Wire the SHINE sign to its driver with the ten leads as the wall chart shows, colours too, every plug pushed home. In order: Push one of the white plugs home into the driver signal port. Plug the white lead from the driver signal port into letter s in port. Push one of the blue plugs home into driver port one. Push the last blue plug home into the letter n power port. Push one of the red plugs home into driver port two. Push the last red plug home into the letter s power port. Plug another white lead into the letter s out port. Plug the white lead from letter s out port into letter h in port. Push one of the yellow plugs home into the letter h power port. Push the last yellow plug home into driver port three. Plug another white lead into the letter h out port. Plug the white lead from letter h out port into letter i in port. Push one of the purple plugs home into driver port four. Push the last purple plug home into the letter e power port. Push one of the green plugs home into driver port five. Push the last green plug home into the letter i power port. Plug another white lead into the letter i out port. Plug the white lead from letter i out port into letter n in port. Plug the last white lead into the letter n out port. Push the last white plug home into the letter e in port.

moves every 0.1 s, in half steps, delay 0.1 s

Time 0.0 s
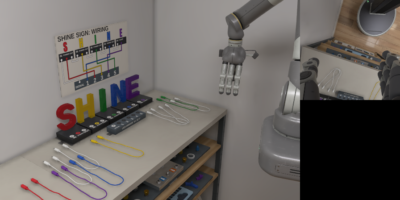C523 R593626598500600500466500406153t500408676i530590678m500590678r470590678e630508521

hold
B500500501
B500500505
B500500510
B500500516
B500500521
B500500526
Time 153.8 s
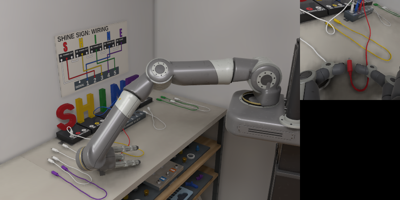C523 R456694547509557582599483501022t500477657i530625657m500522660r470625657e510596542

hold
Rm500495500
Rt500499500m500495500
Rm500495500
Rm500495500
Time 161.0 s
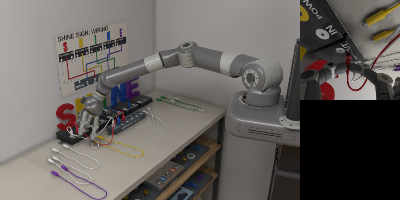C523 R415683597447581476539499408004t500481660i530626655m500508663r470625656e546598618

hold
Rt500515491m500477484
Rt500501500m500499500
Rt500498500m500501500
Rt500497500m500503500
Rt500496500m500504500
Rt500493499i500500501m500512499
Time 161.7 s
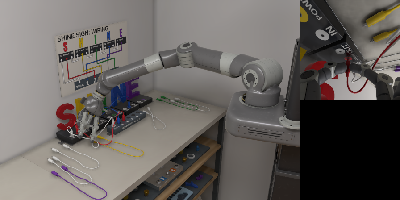C523 R415684597447582476539499408007t500479660i530626655m500509663r470625656e546598618

R501498499t500493499i500499501m500513498
Rt500497499m500510498
Rt500501499i500498501
Rm500501499
hold
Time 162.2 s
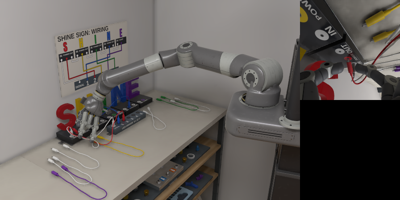C523 R415684597447582476539499408024t500475658i530624656m500522660r470625656e546598618

Ri500500501
R500498497
Ri500500501
hold
R501500499
R500496500505498493500
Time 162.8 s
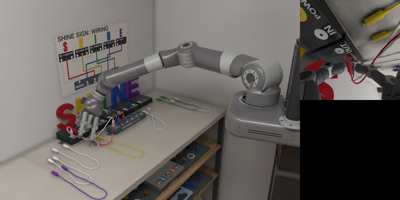C523 R415684597447582476539499408023t500476658i530624658m500522660r470625656e546598618

R496490501509496481500
R490486498513496472500
R490488498516496470500
R493486501517496468500
R493486501517496468500
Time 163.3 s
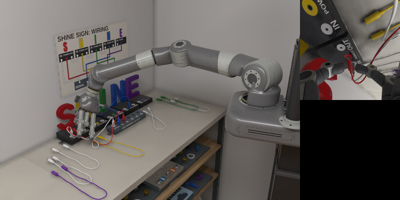C523 R414681597466593484542500409023t500476658i530624658m500522660r470625656e532594604

R494488497512496475500
hold
hold
hold
hold
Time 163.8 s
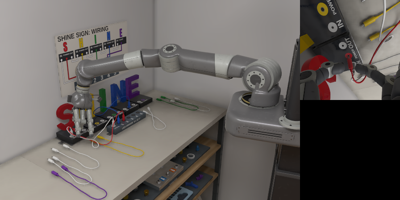C523 R414679597480597490544500410023t500476658i530624658m500522660r470625656e524595594

R496502493514494501500
R492502488527488500500
R491500484527488500500
R489502485521490500500
R490508492511494501500
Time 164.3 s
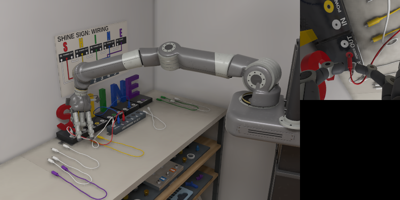C523 R412680595480598505551515415023t500476658i530624658m500522660r470625656e522591590

R490512495
R490514495
R490512495
R492508497
R494506500
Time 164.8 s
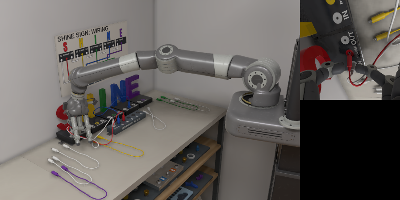C523 R409683594480598507553517417023t500476658i530624658m500522660r470625656e520595586

hold
hold
hold
hold
Rt500505500m500495500
hold
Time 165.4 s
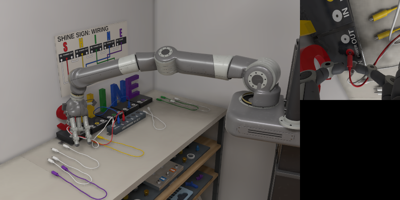C523 R409684594479598507552517417022t500476658i530624658m500521660r470625656e520596585

Rt500505500m500495500
Rt500504500m500495500
Rt500503500m500501500
Rt500503500
Rt500504500m500502500
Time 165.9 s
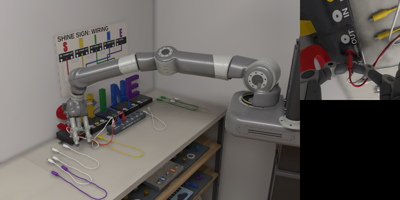C523 R409683594479598507552517417012t500482658i530624658m500517660r470625656e520596585

Rt500504500
Rt500504500
Rt500504500
Rt500504500
Rt500499499m500498499r500499501
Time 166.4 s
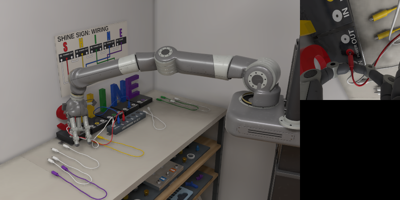C523 R409684594479598507553517417008t500487659i530624658m500518660r470625656e520596585

Rt500500498i500498501m500495498r500497503
Rt500499498i500496503m500496498r500495505
Rt500501499i500496504r500494505
Ri500499501m500498499r500495504
Ri500501499r500497502
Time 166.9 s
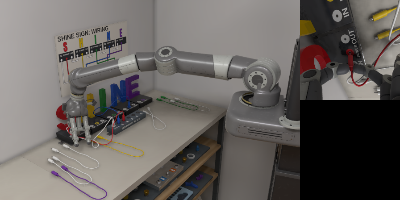C523 R409684594479598507553517417008t500486657i530617664m500517659r470618663e520596585

hold
Ri500499500
R501500501497500503500i500498502r500504497
R503498503491500508500i500496503
R505496506482500513500i500495503
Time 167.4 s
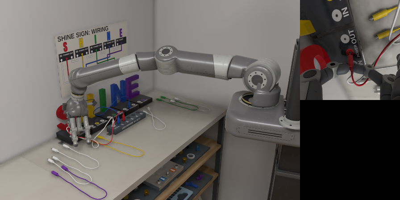C523 R409683594477597504552516416007t500486657i530616665m500516659r470613666e521595589

R507496507475500517500i500498501
R507498510472500520500i500498501
R507498510471500521500i500498502m500498499r500501499
R508498509472500520500i500496503m500497499
R508500512475500517500t500502499i500495503r500499500
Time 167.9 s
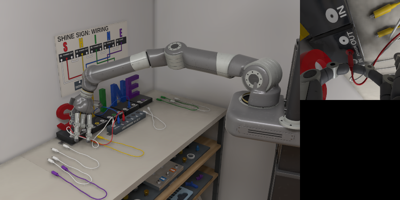C523 R410682595460590482550504413007t500486657i530611668m500516659r470613667e533596606

R505500509480500513500i500497502m500496499r500499500
R505502506484500506500i500496502
R503502506490500504500i500495503r500502498
hold
Ri500495502r500504497
